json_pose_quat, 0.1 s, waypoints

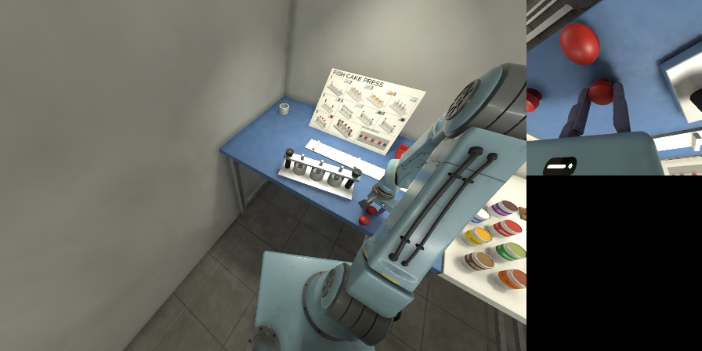R 387 -169 23, -8 7 -99, 65 76 0, 33. Camera 14 194 638, 61 8 -79, 13 -99 0
{"arm": {"position": [0.387, -0.169, 0.023], "rotation": [0.048, -0.348, -0.936, -0.019], "gripper": 0.033}}

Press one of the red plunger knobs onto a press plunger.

{"arm": {"position": [0.387, -0.170, 0.023], "rotation": [0.048, -0.349, -0.936, -0.018], "gripper": 0.001}}
